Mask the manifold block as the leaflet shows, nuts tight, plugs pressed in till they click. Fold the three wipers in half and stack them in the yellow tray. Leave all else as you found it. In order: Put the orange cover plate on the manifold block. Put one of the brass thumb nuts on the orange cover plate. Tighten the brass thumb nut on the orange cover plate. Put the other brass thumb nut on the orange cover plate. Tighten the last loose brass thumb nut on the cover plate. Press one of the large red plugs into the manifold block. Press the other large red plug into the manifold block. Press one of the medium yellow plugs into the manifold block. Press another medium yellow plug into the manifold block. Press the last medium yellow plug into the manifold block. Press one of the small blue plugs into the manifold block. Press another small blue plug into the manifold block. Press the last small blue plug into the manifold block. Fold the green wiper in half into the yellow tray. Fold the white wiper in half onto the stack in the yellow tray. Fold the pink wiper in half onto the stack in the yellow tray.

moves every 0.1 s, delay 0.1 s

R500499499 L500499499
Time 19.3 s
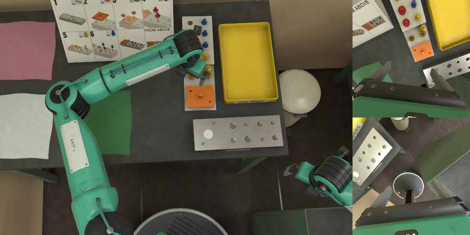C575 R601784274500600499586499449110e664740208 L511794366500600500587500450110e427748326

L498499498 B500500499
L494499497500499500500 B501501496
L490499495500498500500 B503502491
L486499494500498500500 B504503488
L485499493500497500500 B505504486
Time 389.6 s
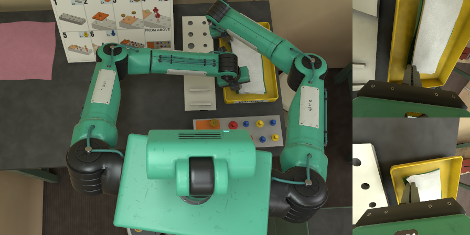C575 R558837420532595502594468510006e601759351 L562837371533594502594467510004e453772366

hold
hold
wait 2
R499498499 L499498500
R497497499 L497497499
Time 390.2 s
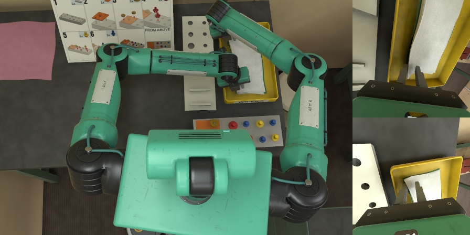C575 R558837420532595502594468510022e601759351 L562837371533594502594467510022e453772366

R496495499 L496496499
R495494498 L495495499
R494493498 L494493499
R494491498 L494491498e494494503
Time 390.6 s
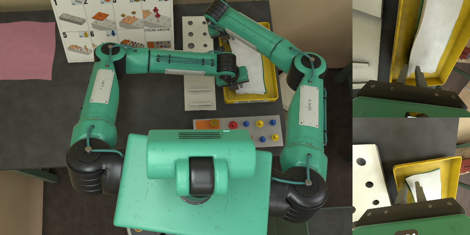C575 R556835420532595502594468510022e600758352 L560836371533594502594467510022e451771366

R494488498 L494488498e494492504
R494484498 L493485499e493492504
R494481499 L493482499e493492503
R494479499 L493479499e493490504
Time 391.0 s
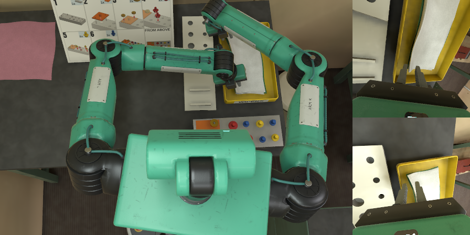C575 R554828419532595502594468510022e600756353 L558829371533594502594467510022e448767368

R493479498 L492479498
R493479498 L493480498
R494481499 L494482499
R495486499e496498501 L495486499
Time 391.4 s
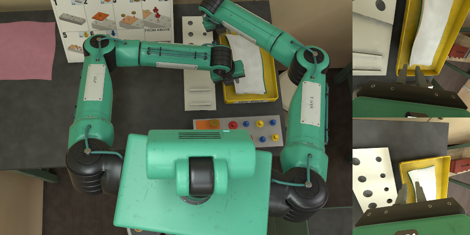C575 R551820419532595502594468510022e600752354 L555821371533594502594467510022e445763370

R497490498 L496491499
L499495499
R500498499
hold
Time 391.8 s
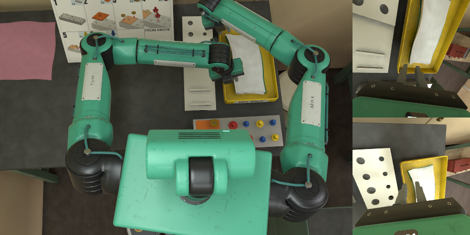C575 R550817419532595502594468510022e599751354 L554818371533594502594467510022e444762370

hold
hold
hold
R501499498 L501499498
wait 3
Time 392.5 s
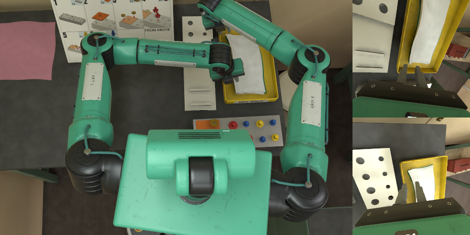C575 R550817419532595502594468510022e600751354 L554818371533594502594467510022e444762370

R500494499500501500528 L498495499501501501528
R500488499500503501500 L495489499501503502500
R501480499501505504500 L492481499501505504500
R504475499501507506500 L491475499500507506500
